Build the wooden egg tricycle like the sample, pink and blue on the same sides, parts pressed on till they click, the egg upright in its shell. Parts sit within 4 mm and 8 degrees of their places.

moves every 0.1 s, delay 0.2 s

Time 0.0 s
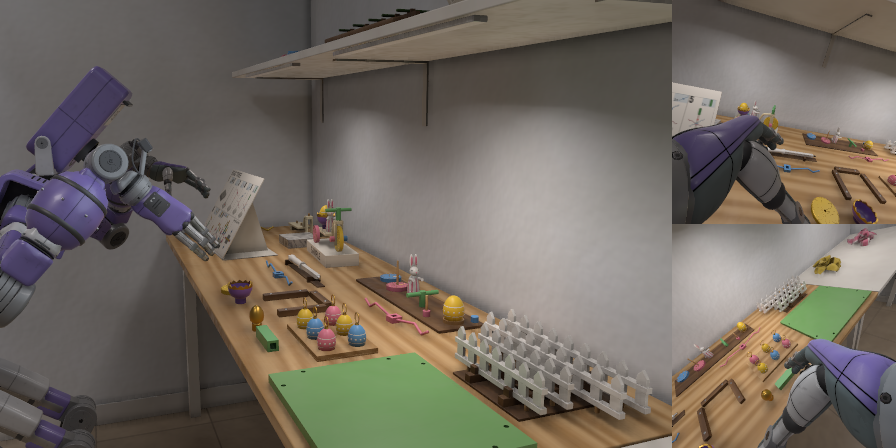C510 R427555570524564573577533445096t515488623i521606624m504606625r487607622e354570516 L394551707550567444419512442096t515512623i521394624m504394625r487393622e320585750

hold
R500498500 L500498500
R499493500e502496501 L500493500e493489503
R499487500e503491502 L499486500e488480504
R499480500e502484501 L499480500e487473504
R500476500e502479501 L499476500e490470504
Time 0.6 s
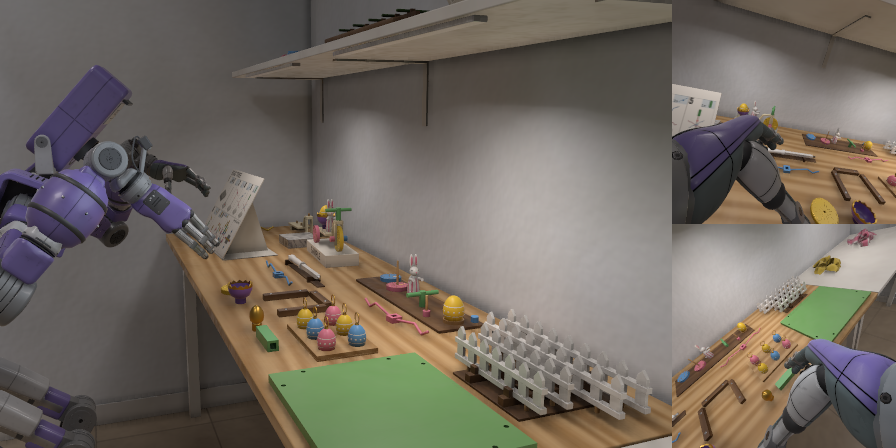C510 R427553570524564573577533445096t515488623i521606624m504606625r487607622e354569516 L394549707550567445419512442096t515512623i521394624m504394625r487393622e320584750

R500472500e504475500 L500472500500500500500e493467504
R500470500500500499500e504474500 L500470500e495467504
R500474500e502476500 L500474500e495471502
R500477500e500478500 L500477500e494474501
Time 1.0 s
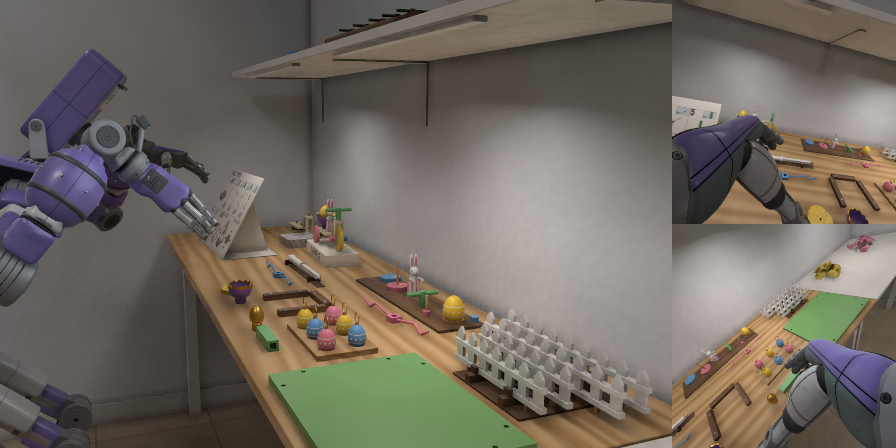C510 R426541570524564573577533446096t515488623i521606624m504606625r487607622e356558516 L393537707550567445419512442096t515512623i521394624m504394625r487393622e315568752

R500476500e501477500 L500476500500500499500e495474501
R500478500e501479500 L500478500e496476501
R500480500e501481500 L500480500e497478500
R501481500e500481500 L500481500e496479499
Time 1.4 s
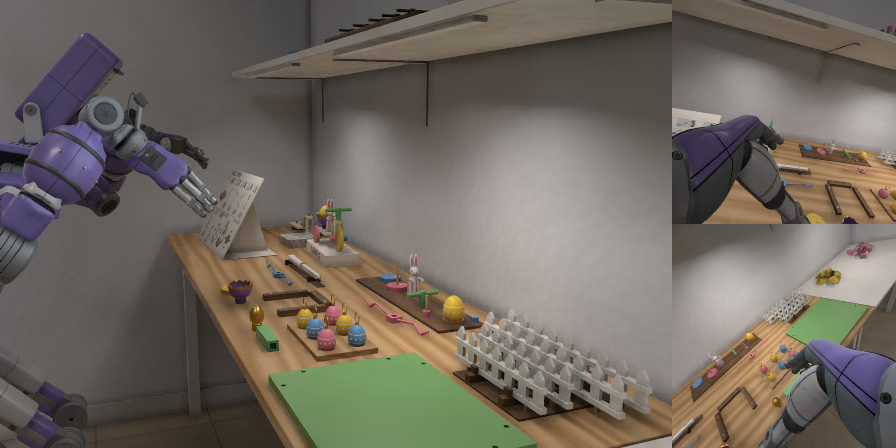C510 R426532570525564573577532446096t515488623i521606624m504606625r487607622e356551516 L393528707550566445419513442096t515512623i521394624m504394625r487393622e314559753

R500479500e500479500 L500479500e496476500
R500479500e500479500 L500479500e497476500
R500480500e500481500 L500480500e497478500
R500480500e500481501 L500480500e496478499
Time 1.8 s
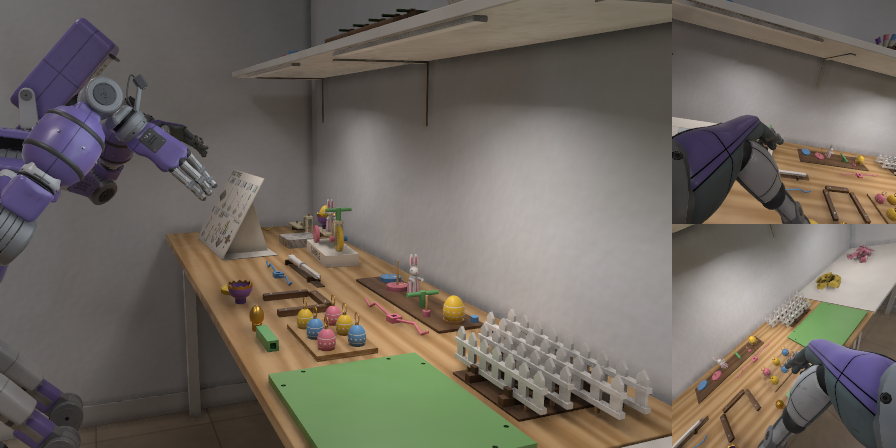C510 R426524570525564573577532446096t515488623i521606624m504606625r487607622e357543516 L393520707550566445419513442096t515512623i521394624m504394625r487393622e312550753

R500479500e500479501 L500479500e495475499
R500480500e499480501 L500481500e493476499
R501486500e498484501 L501486500500500501500e491478499
R501492500500500501500e499490502 L501492501e492485499
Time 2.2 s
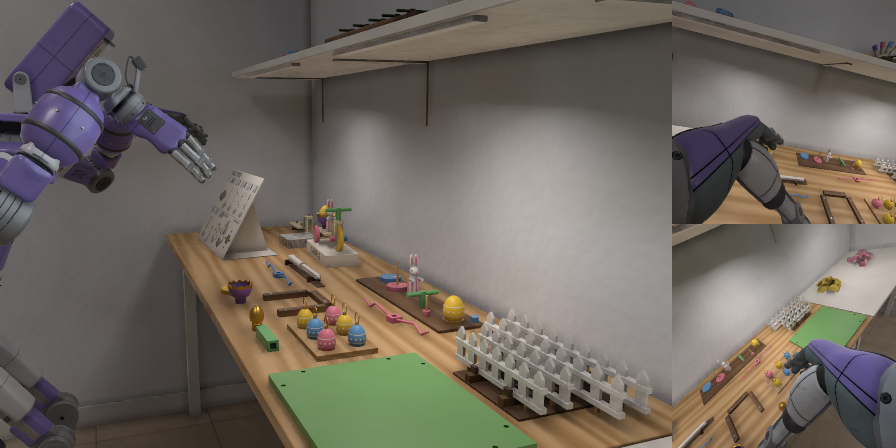C510 R427515570525564573577532446096t515488623i521606624m504606625r487607622e357534516 L393511707550566445419513442096t515512623i521394624m504394625r487393622e311541752

R501499500e501497502 L501499501e495494500
hold
R500500500
hold
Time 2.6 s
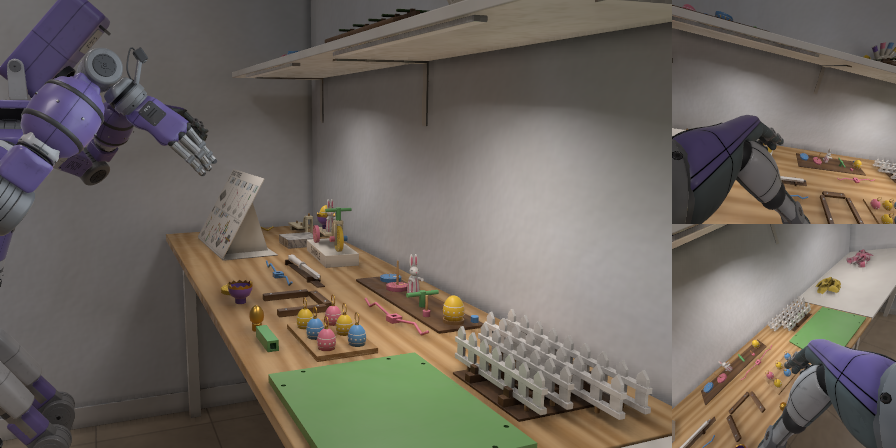C510 R427513570524564573577533446096t515488623i521606624m504606625r487607622e356530517 L394509707550567444419512442096t515512623i521394624m504394625r487393622e308535752

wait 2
Ri501500500r500495501
Rm501500500r500472499
Ri502500500m502500500r501440477
Rr502442452
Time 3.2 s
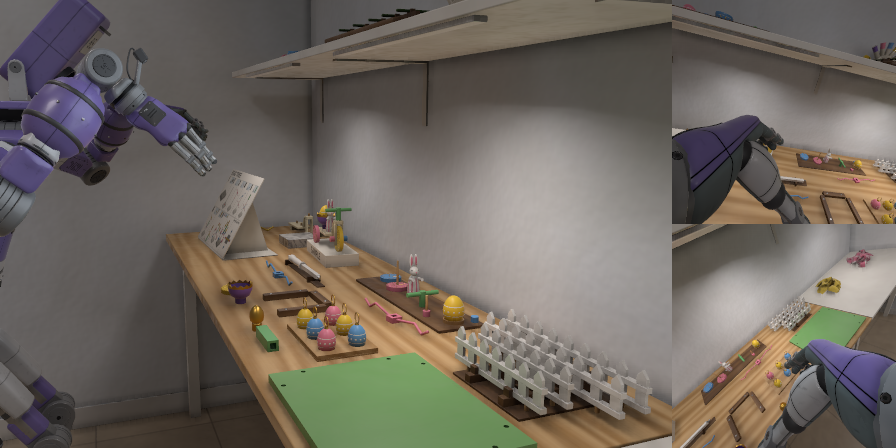C510 R427513570524564573577533446096t515488623i521606624m504606625r487606622e357530517 L394509707550567445419512442096t515512623i521394624m504394625r487393622e308535752

Rr505469452
Rr502493469
Rr500500489
Rr500500495
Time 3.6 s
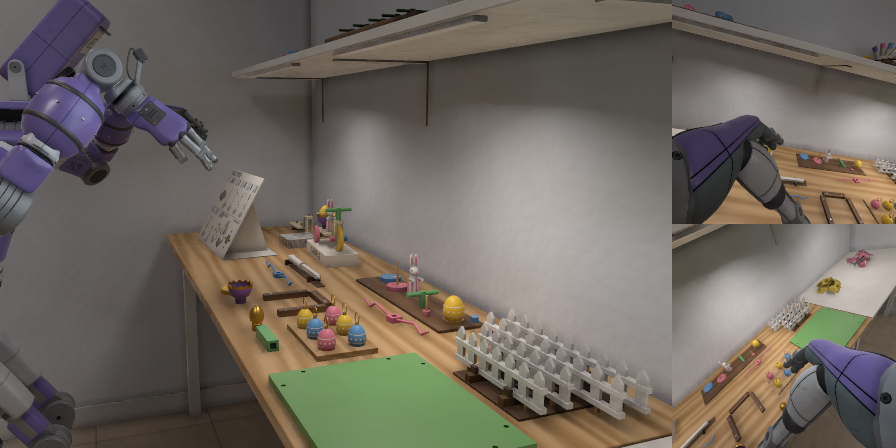C510 R427513570524564573577533446096t515488623i523605624m506606625r490540579e357530517 L394509707550567445419512442096t515512623i521394624m504394625r487393622e308535752

hold
R500500501
R501500503499499500500
R503499506497498500500e504493500
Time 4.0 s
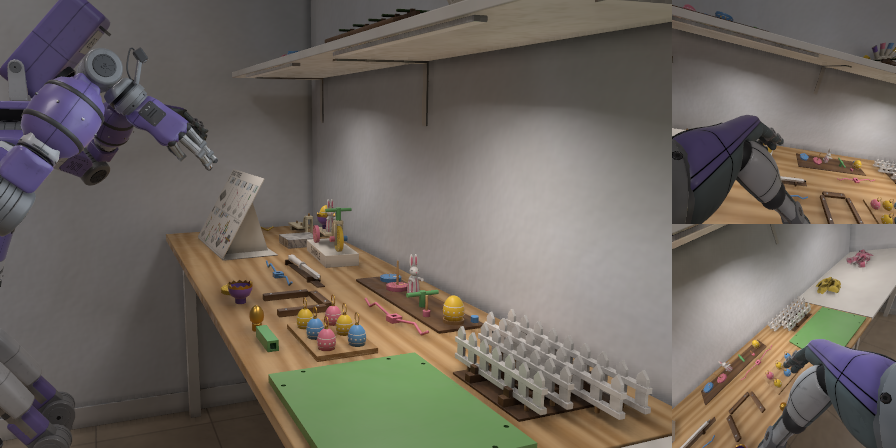C510 R427513570524564573577533446096t515488623i523606624m506606625r490540567e357530517 L394509707550567445419512442096t515512623i521394624m504394625r487393622e308535752

R505499508496498500500e506491500
R506500510495497499500e506488500
R507501511494497499500e505486499
R507501511493497499500e505482499
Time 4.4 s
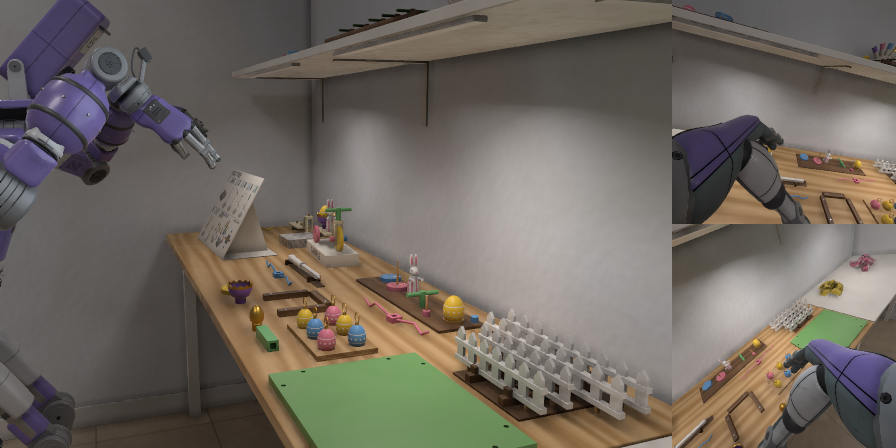C510 R428513572522567571578531446096t515488623i523606624m506606625r490540566e358528517 L394509707550567445419512442096t515512623i521394624m504394625r487393622e308534752

R508502510492497499500e505481499
R508503509491497499500e506480500
R509504506489498500500e503476498
R509505502489499500500e501476498
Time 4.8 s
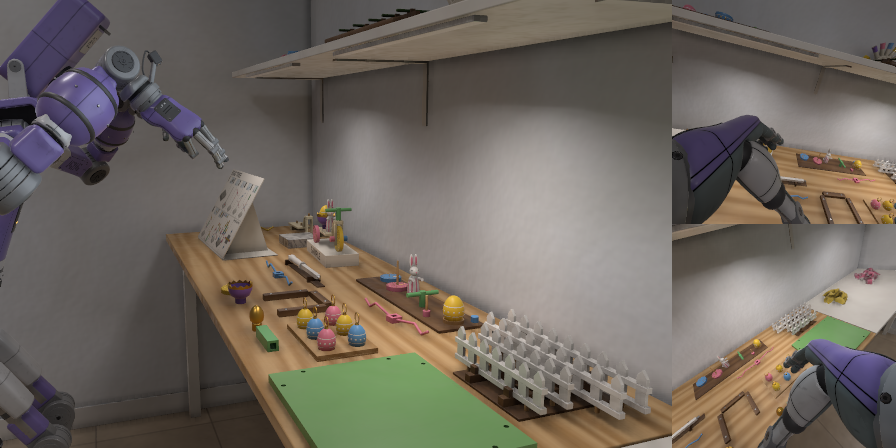C510 R431514576520574564581524447096t515488623i523606624m506606625r490540566e360521516 L394509707550567445419512442096t515512623i521394624m504394625r487393622e308534752

R509507496488500500500e498474497
R508509490488501500500e492475496
R507509483488502500500e488474495
R506512477489504501500
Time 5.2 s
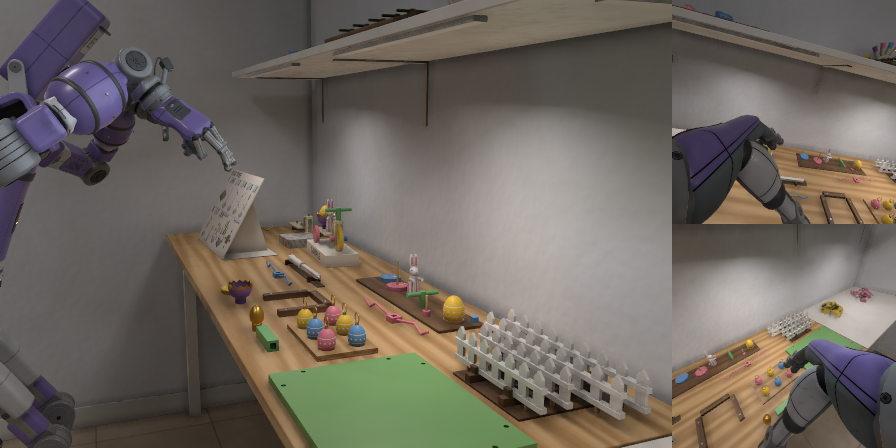C510 R435517575519585550582514444096t515488623i523606624m506606625r490540566e360508515 L394509707550567445419512442096t515512623i521394624m504394625r487393622e307534752

R504511470489505501500e483477496
R501511463490507501500e477476495
R498513457491508501500e474480495
R494515452492509502500e472485495
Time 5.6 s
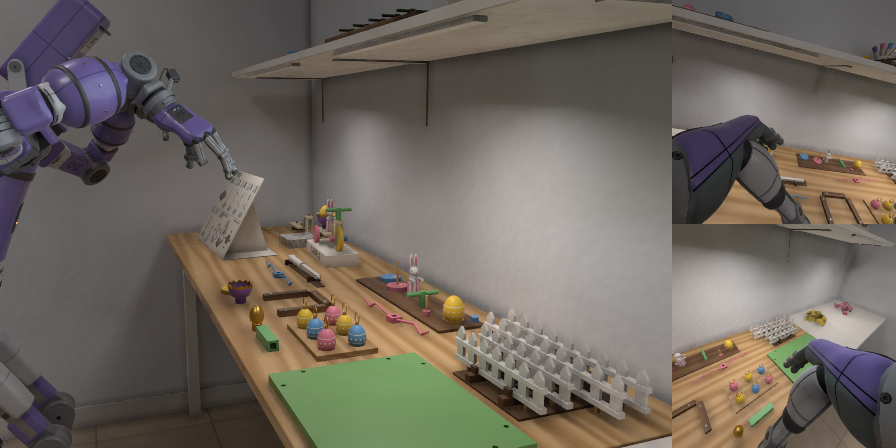C510 R437521565520591536579507439096t515488623i523606624m506606625r490540566e355501514 L394509707550567445419512442096t515512623i521394624m504394625r487393622e308535752

R491516450493510503500e473489496
R487517448494511503500e470491496
R484518448496511503500e469495496
R481519451498510503500e469497497
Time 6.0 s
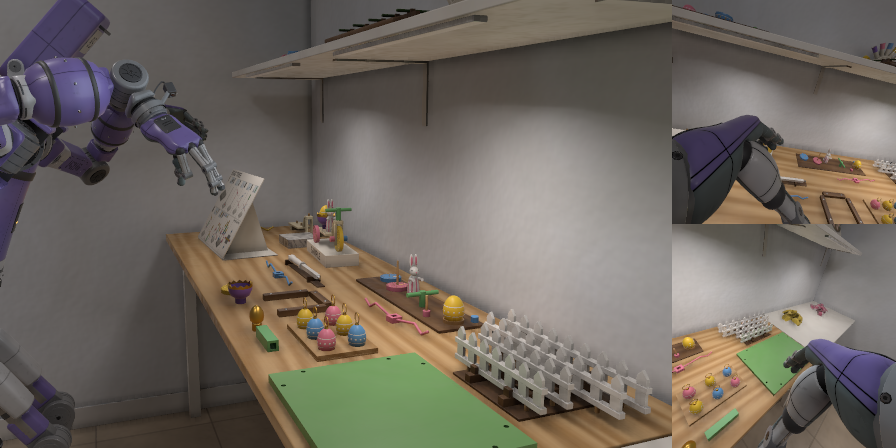C510 R434528545522595524570502428096t515488623i523606624m506606625r490540566e344494512 L394509707550567444419512442096t515512623i521394624m504394625r487393622e307534752

R478521453499510503500e470501498
R476521458499509503500e471504498
R477521463500509502500e475505499
R477521467501508502500e477505500
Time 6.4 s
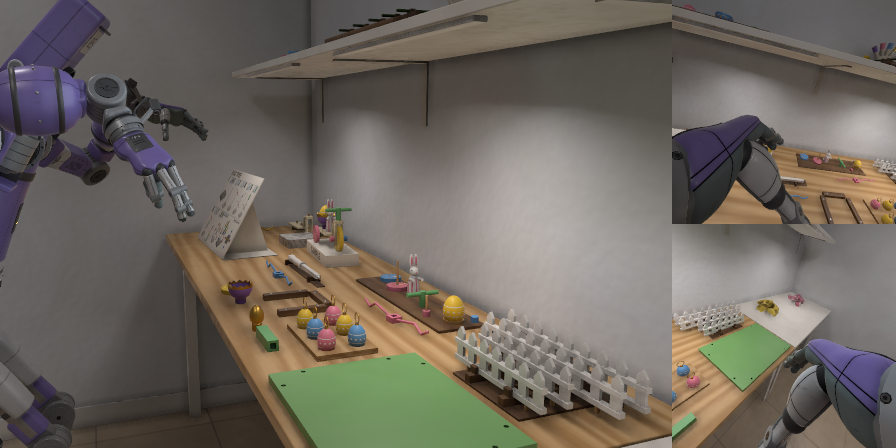C510 R426536525521596519559503419096t515488623i523606624m506606625r490540566e331492511 L394509707550567444419512442096t515512623i521394624m504394625r487393622e308535752

R479521473502507503500e480507500
R481518478502506502500e483508500
R484515484502505502500e486507500
R488511488501504501500e489505500
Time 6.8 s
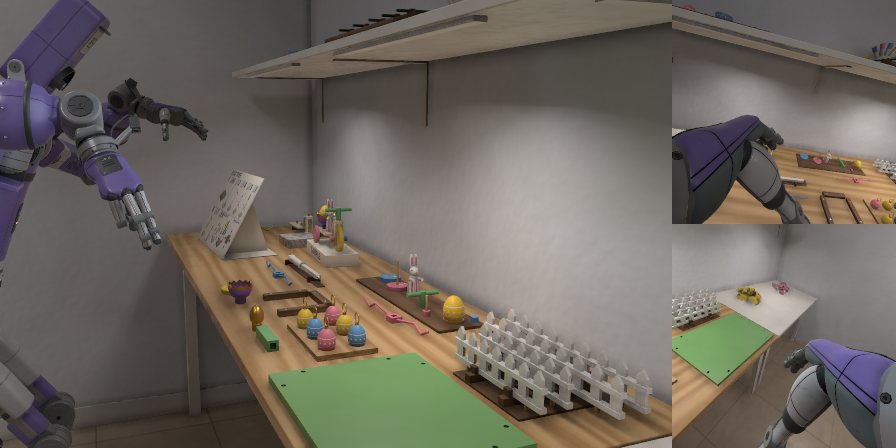C510 R416545511520596519549507413096t515488623i523606624m506606625r490540566e319496511 L394509707550567444419512442096t515512623i521394624m504394625r487393622e308535752

R492508492
R496504496500501501500
hold
hold
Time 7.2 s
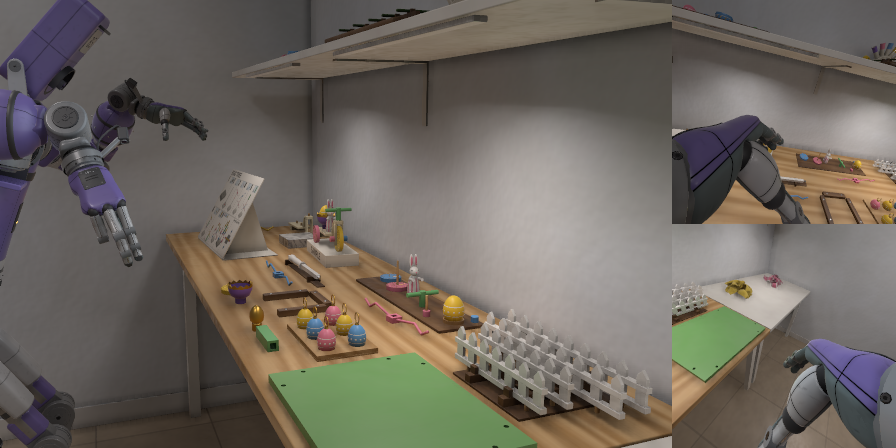C510 R412548507520596519545508411096t515488623i523606624m506606625r490540566e316497511 L394509707550567445419512442096t515512623i521394624m504394625r487393622e307534752

hold
hold
Rt500505501i500492501m500495500 L495506502501503500500
Rt500510501i500486501m500489500 L489513506503507499500
Rt500511501i501486501m500488500 L482522509505511498500
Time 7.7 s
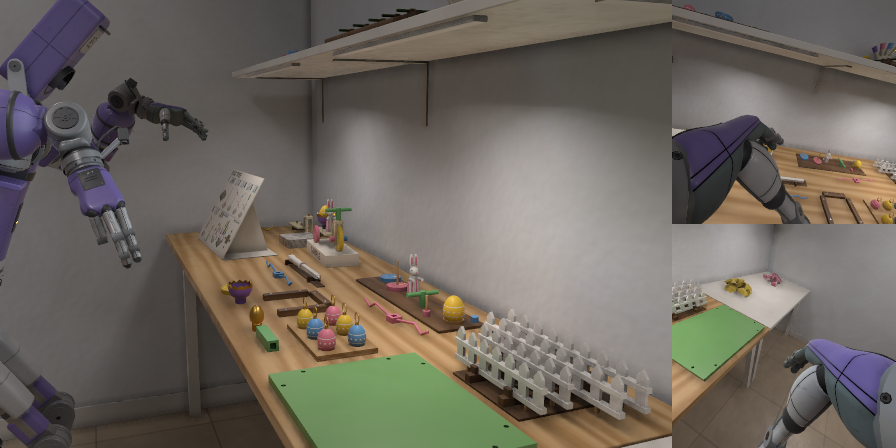C510 R412549507519596519545508411096t515488623i523606624m506606625r490540566e316497511 L394509707550567445419512442096t515512623i521394624m504394625r487393622e307534752

Rt500513500i501489500m500488500 L477527512507513497500e465527489
Rt500512500i500489500m500488500 L474530513507515497500e469536483
Rt500512500i500490500m500488500 L473532514508516498500e475540478
Rt500506500i500496500m500494500 L473532514508516498500e478536476
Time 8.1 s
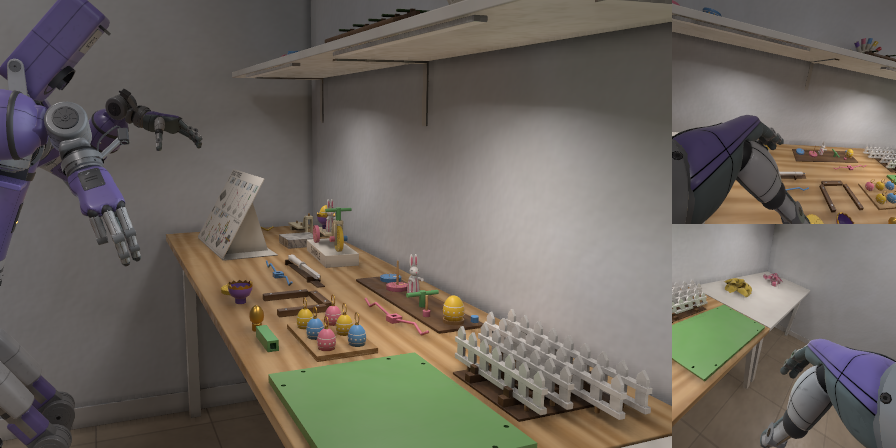C510 R412549507519596519545508411072t515503624i524587626m506591625r490540566e316497511 L386518711543570443412519457096t515512623i521394624m504394625r487393622e292545748

Rt500504500i500497500m500495500 L472533514508516497500
Rt500499500i500499500m501500500 L472534513508516497500
Rt500512499i499493499m500494499r500500498 L472534513508517498500
Rt500502500i500499500m500498500r500500499 L473533513509517498500
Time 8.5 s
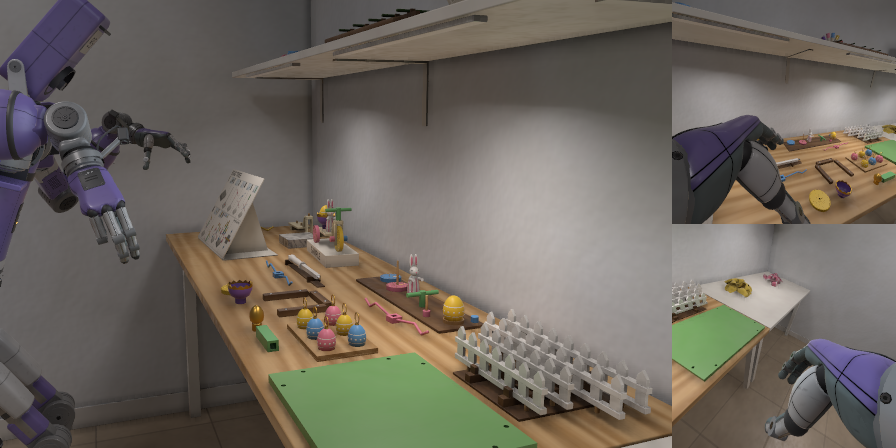C510 R412548507519596519545508411056t515511624i524581626m506582625r490540566e316497511 L375530716534574442406526477096t515512623i521394624m504394625r487393622e285556741

Rt500510499i500496499m500494499 L473532514509517498500
Rt500497500i500503500m500501500r500500501 L473532513508517497500
L473532513508517497500
L474531513508515498500
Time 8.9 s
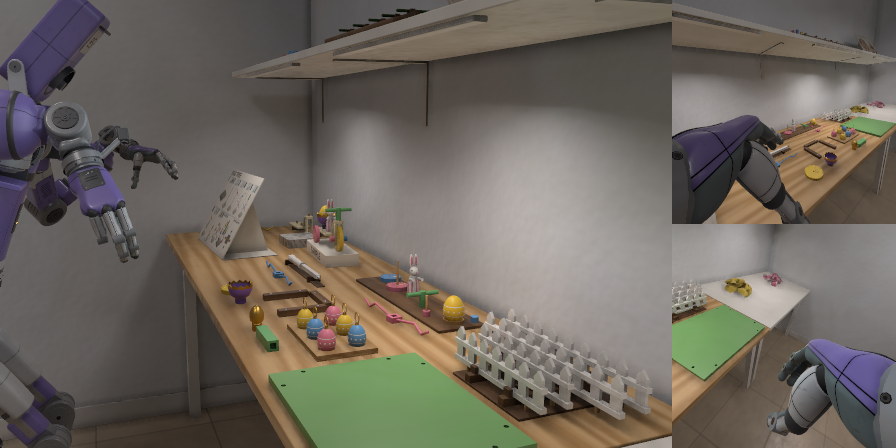C510 R412549507519596519545508411045t515517624i524577625m506578625r490540565e316497511 L364543722524579444405531503096t515512623i521394624m504394625r487393622e279564732

L477527512507514498500
L482521509506511499500
L487516506505508499500
L493508503
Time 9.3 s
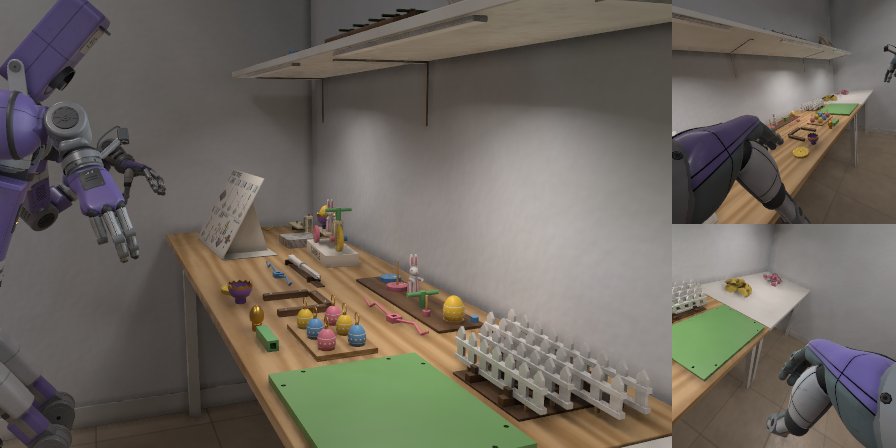C510 R412549507519596519545508411050t515515624i523579625m506579625r490540566e316497511 L353556727516584448409533526096t515512623i521394624m504394625r487393622e274566728

L498503501501502500500
L500500500
hold
hold
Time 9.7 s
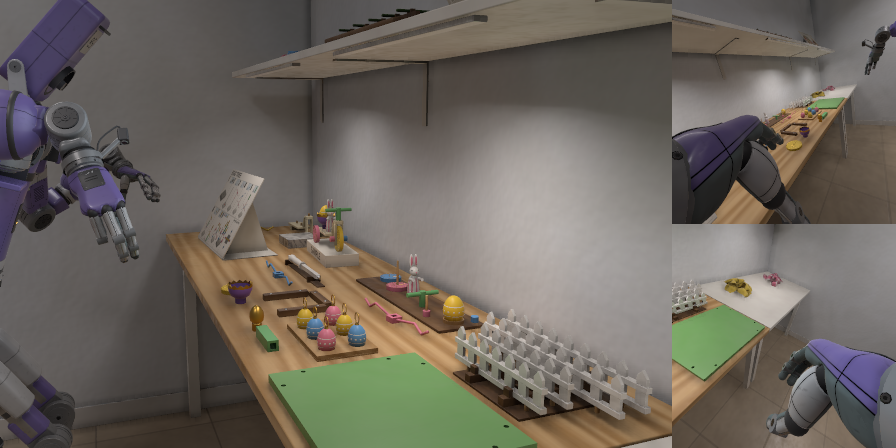C510 R412549507519596519545508411050t515515624i523579625m506579625r490540566e316497511 L349560729513586451412533535096t515512623i521394624m504394625r487393622e273567727

B502501504
B506502510
B511503518
B515505526
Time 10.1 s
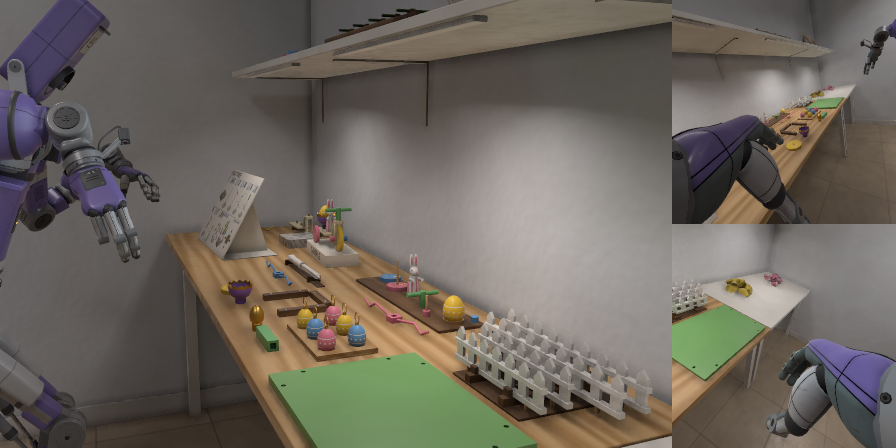C510 R413549508519596519546508411050t515515624i523579625m506579625r490540566e317497511 L348560730513586451412533534096t515512623i521394624m504394625r487393622e273566727

B519506533
B524508541
B528509548
B532511554
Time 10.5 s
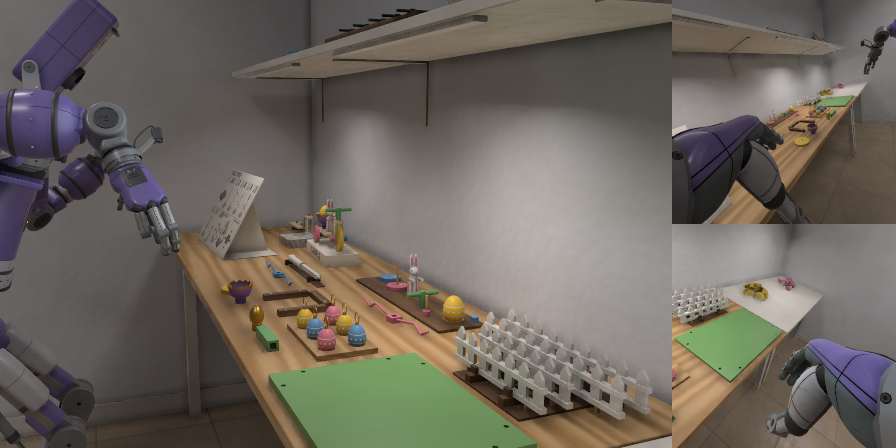C510 R428548522518596520552508415050t515515624i523579625m506579625r490540566e329497516 L346560737517586452410533527096t515512623i521394624m504394625r487393622e271566729

B535512560
B537513564
B540514569
B543516575
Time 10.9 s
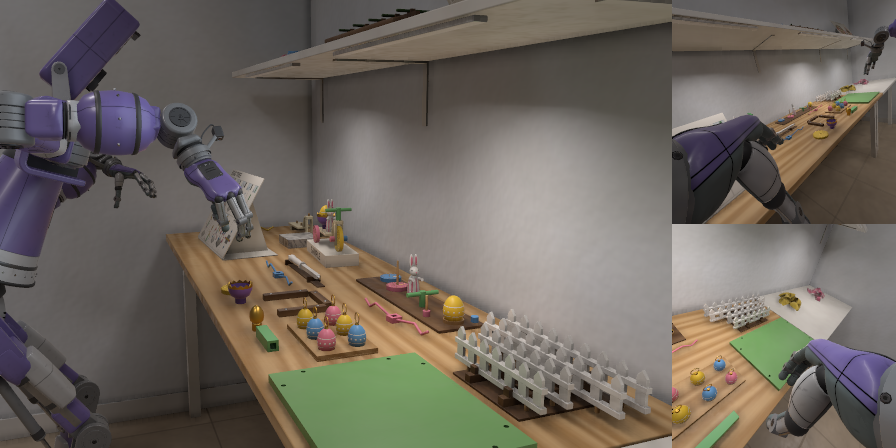C510 R454549553514596523565508425050t515515624i523579625m506579625r490540566e356497531 L339560753524586455406533512096t515512623i521394624m504394625r487393622e266567732

B545517580
B547518582
B549519586
B549519586
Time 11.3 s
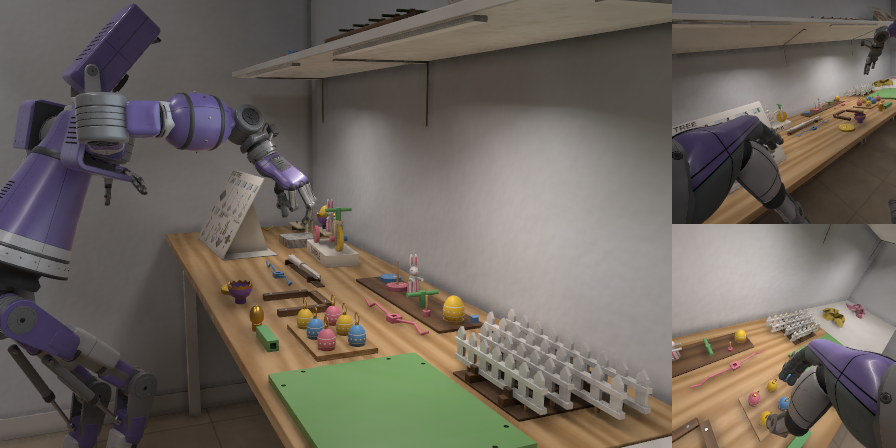C510 R481549601509596525580509441050t515515624i523579625m506579625r490540566e389497556 L325560771534586462406533492096t515512623i521394624m504394625r487393622e259567735

B551519589
B552519590
B550519588
B551520590
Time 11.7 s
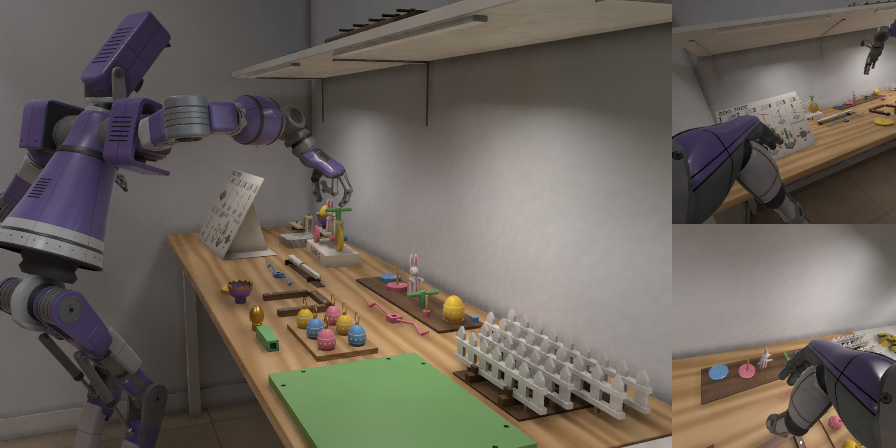C510 R498549662502596527592509462050t515515624i523579625m506579625r490540566e420497596 L305560788542586471411533469096t515512623i521394624m504394625r487393622e250567737

B549519586
B549518585
B547517582
B546517580
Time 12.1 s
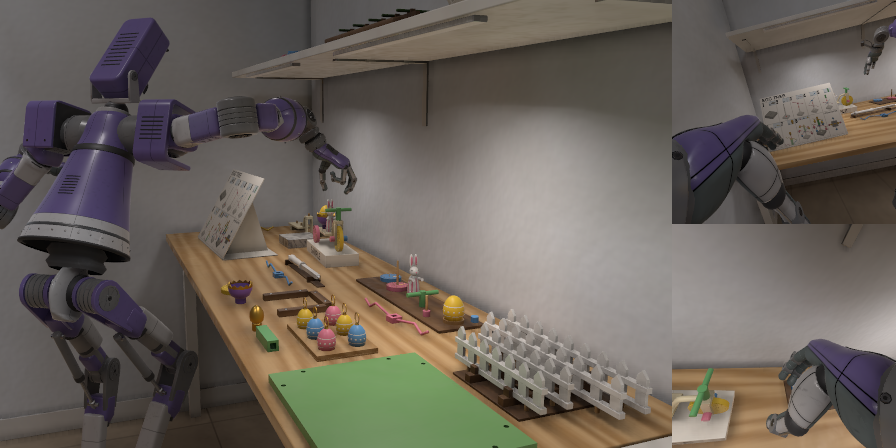C510 R500549725495596526599509486050t515515624i523579625m506579625r490540566e441497643 L281560800548586482422533447096t515512623i521394624m504394625r487393622e241567736

B543516575
B540515570
B538514566
B535512560
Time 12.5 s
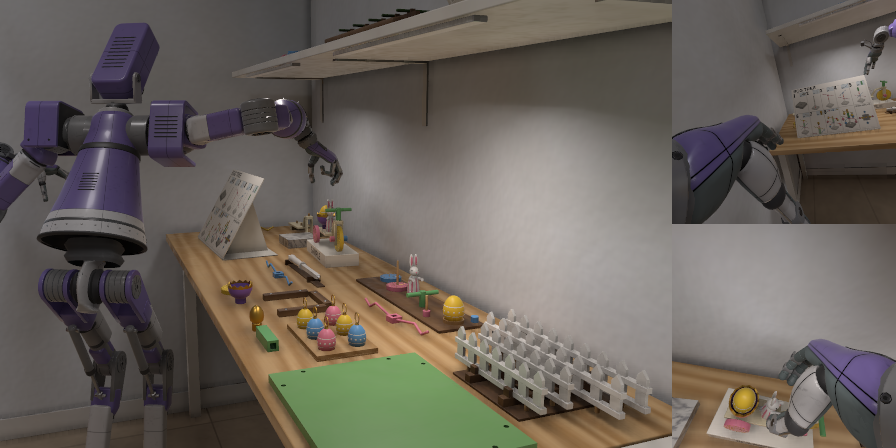C510 R486549787489596524599508511050t515515624i523579625m506579625r490540566e449497698 L256560805551586495437533430096t515512623i521394624m504394625r487393622e231567733

B531511554
B527509547
B523508540
B519506532
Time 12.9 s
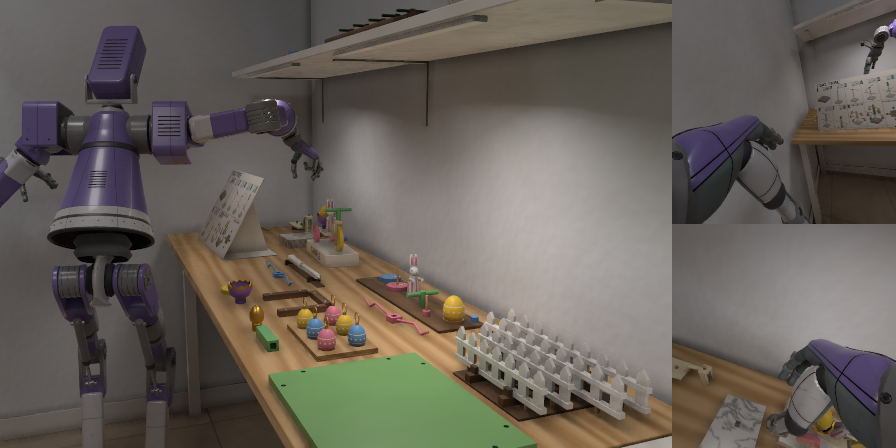C510 R471549820486596522596509525050t515515624i523579625m506579625r490540566e447497723 L241560805551586502447533422096t515512623i521394624m504394625r487393622e227567731

B514504525
B510503518
B506502510
hold
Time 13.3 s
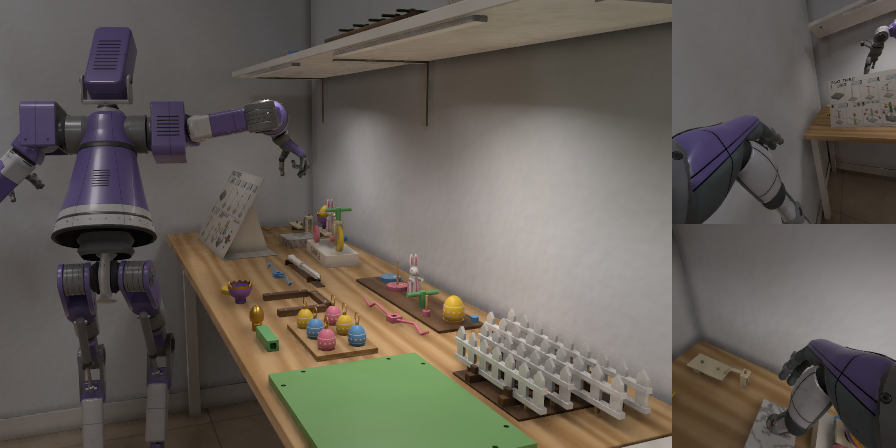C510 R459549839484596521594508533050t515515624i523579625m506579625r490540566e444497742 L231560804551586506455533417096t515512623i521394624m504394625r487393622e224567728

hold
hold
hold
hold
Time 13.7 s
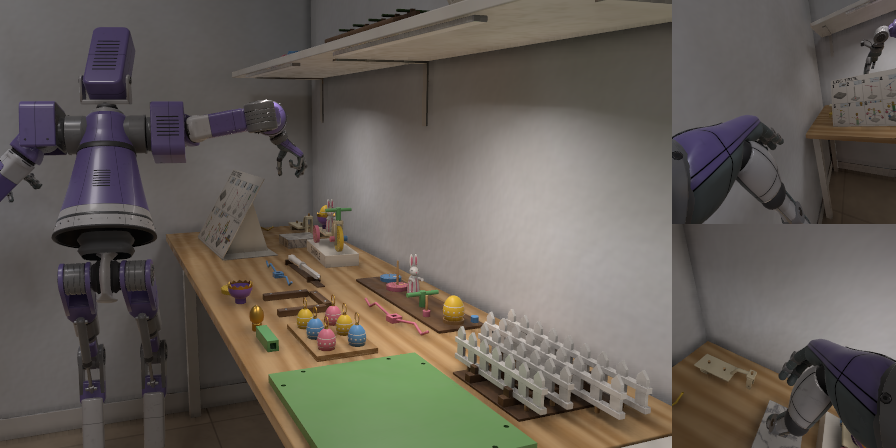C510 R458549841484596521594508534050t515515624i523579625m506579625r490540566e443497746 L230560804551586507455533417096t515512623i521394624m504394625r487393622e223566728

R504505507
R509511515
R515517524500499500500
R518520528
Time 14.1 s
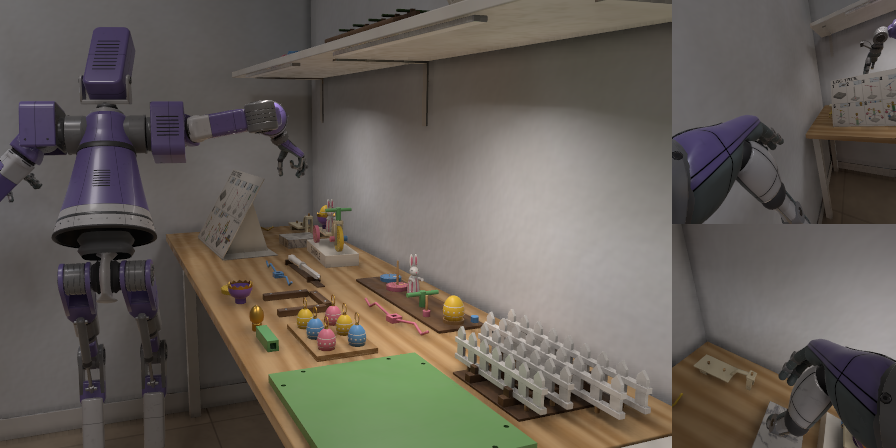C510 R459550842483596521593509535050t515515624i523579625m506579625r490540566e444497747 L230560804551586507455533417096t515512623i521394624m504394625r487393622e223566728

R519522530500499500500
R519523531
R519524530501499500500
R519527528
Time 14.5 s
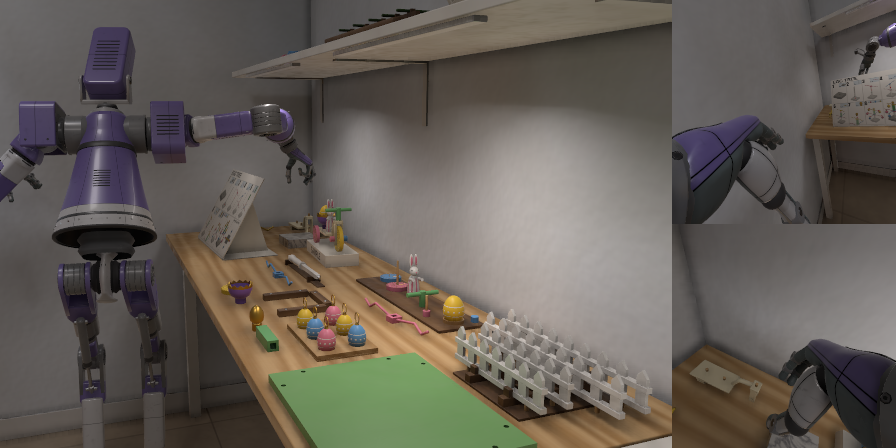C510 R466558854483596521593509536050t515515624i523579625m506579625r490540566e446500758 L230560804551586507455533417096t515512623i521394624m504394625r487393622e223566728

R517530521
R514533516
R511529510500500499500
R507523505
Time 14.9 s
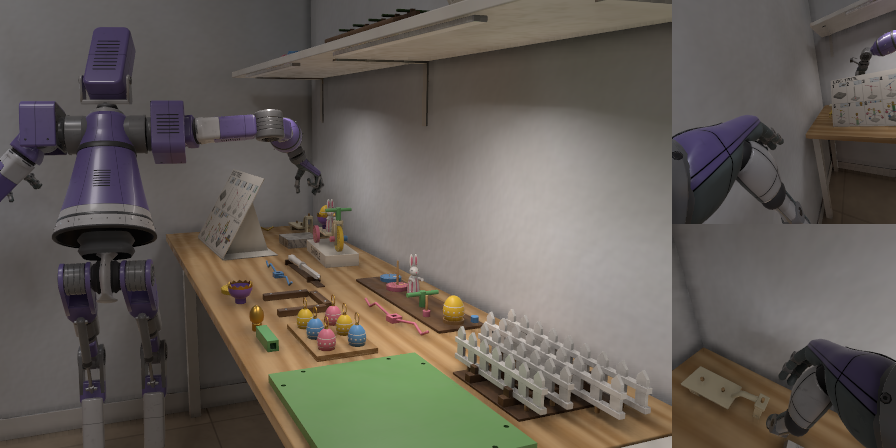C510 R474571865482596521593509537050t515515624i523579625m506579625r490540566e447505773 L230560804551586507455533417096t515512623i521394624m504394625r487393622e223566728

R504511501
R501504500
R500500500
hold
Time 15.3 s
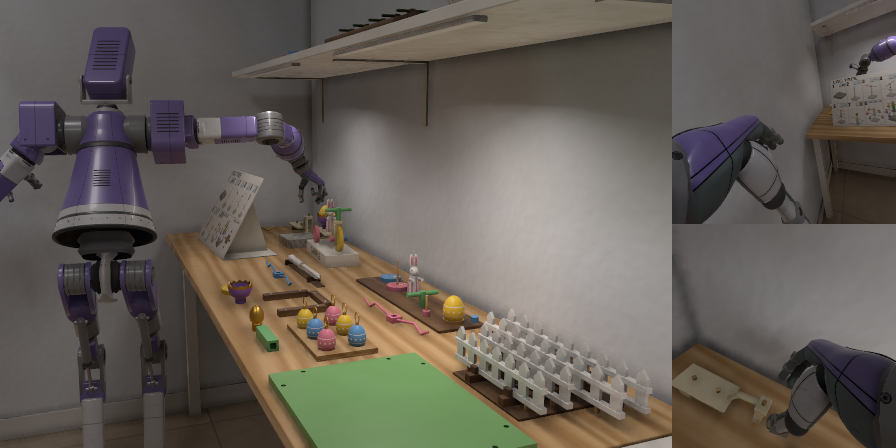C510 R476577866483596521593509537050t515515624i523579625m506579625r490540566e447507776 L230560804551586507455533417096t515512623i521394624m504394625r487393622e223566728

R500501500
R500509502
R499519505
R498529508501500500500
R498533509
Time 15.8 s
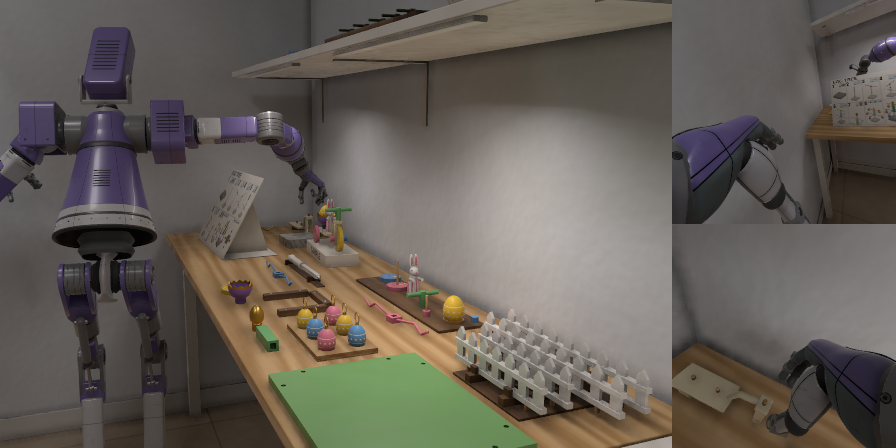C510 R476580867483596521593509537050t515515624i523579625m506579625r490540566e447507776 L230560804551586507455533417096t515512623i521394624m504394625r487393622e223566728

R497530507
R497523506
R498512503
hold
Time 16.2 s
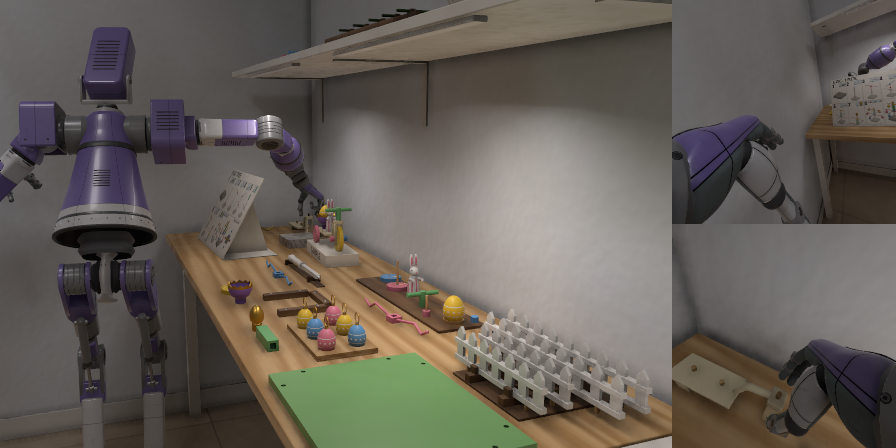C510 R475592870483596522593508537050t515515624i523579625m506579625r490540566e445511783 L230560804551586507455533417096t515512623i521394624m504394625r487393622e223566728

hold
Rt500503500i500498500m500498500
Rt500505500i500495500m500496500
Rt500505500m500496500
Rt500504500i500496500m500496500
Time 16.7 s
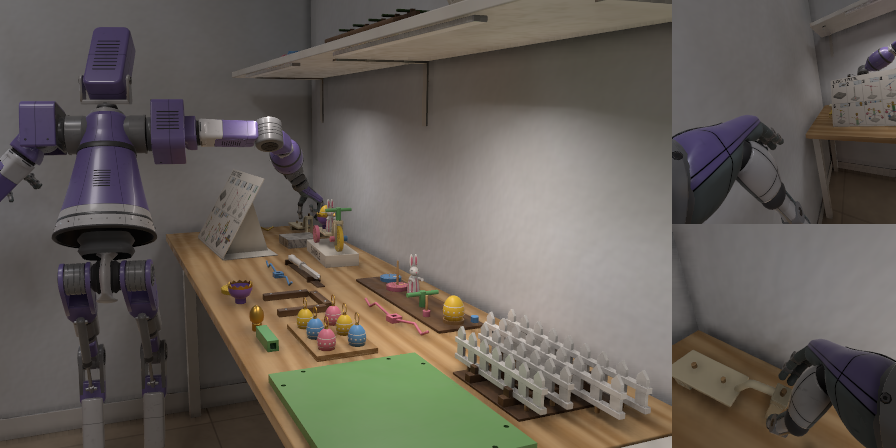C510 R474594870483596522593508537049t515515624i523579625m506579625r490540566e445512785 L230560804551586507455533417096t515512623i521394624m504394625r487393622e223566728

Rt500504500i500496500m500496500
Ri500496500m500496500
Rt500503500i500496500m500496500
Rt500503500i500496500m500496500
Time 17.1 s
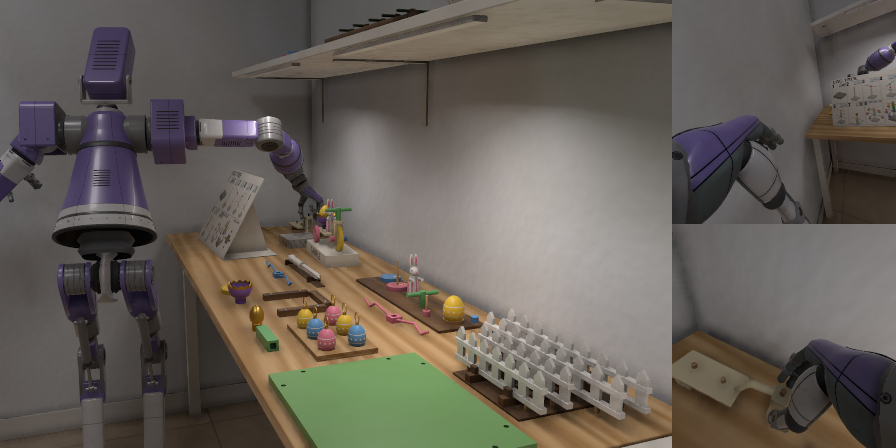C510 R474594870483596522593508537038t515521624i523573625m506574625r490540566e445512785 L230560804551586507455533417096t515512623i521394624m504394625r487393622e223566728

Rt500503500i500496500m500496500
Rt500503500i500496500m500496500
Rt500504500i500496500m500496500
Ri500496500m500496500
